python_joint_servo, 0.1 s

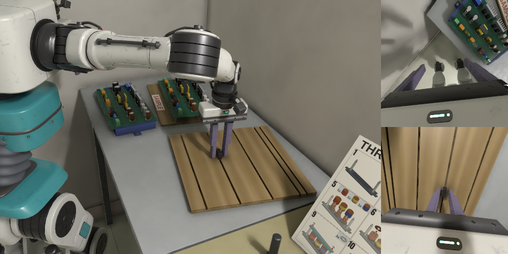R joints 62 116 -89 113 -88 63 150, 213 -561 34, 0 0 -100, -46 89 0, 26. L joints 148 -2 -136 112 -29 47 -119, 345 22 176, 0 0 -100, 0 -100 0, 128. Torso joints 350. Base. Camera -607 -643 643, 82 17 -54, 23 -97 3
right.servo_j([1.089, 2.019, -1.560, 1.979, -1.543, 1.099, 2.616])
right.gripper.move(0.026)
left.servo_j([2.582, -0.030, -2.365, 1.959, -0.513, 0.816, -2.071])
left.gripper.move(0.128)
torso.move(0.350)
base.move(0.000, 0.000, 0.000)

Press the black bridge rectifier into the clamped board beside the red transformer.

right.gripper.move(0.000)
